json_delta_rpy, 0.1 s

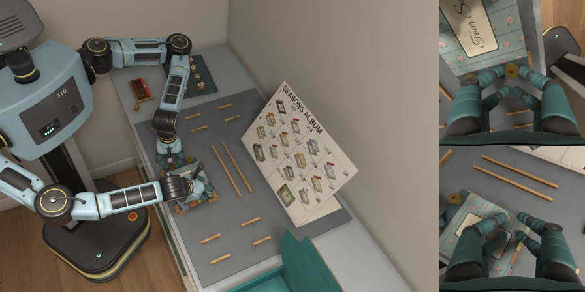R 547 157 74, 6 64 -77, 100 -9 0, 17, tips 19 -16 131, 19 17 131, -19 16 131, -19 -16 131. L 384 187 62, 0 0 -100, -76 -65 0, 19, tips 19 17 131, 19 -18 131, -19 -10 129, -19 8 128. Base. Camera 903 -374 1132, -30 53 -79, 84 54 4

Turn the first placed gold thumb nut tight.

{"left": {"position": {"x": 1.4, "y": 0.6, "z": 0.0}, "rotation": {"roll": 0.0, "pitch": 0.0, "yaw": -4.5}, "grip": 0.04}}
